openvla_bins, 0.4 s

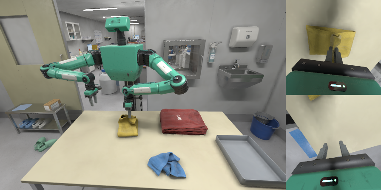R -389 65 1035, 4 91 42, -25 41 -88, 41. L -102 166 1016, 3 96 26, -3 26 -96, 8. Base. Camera 679, -4 -91 -42

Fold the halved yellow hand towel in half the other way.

128 128 128 128 128 128 94 128 136 154 119 128 128 13 128 128 128
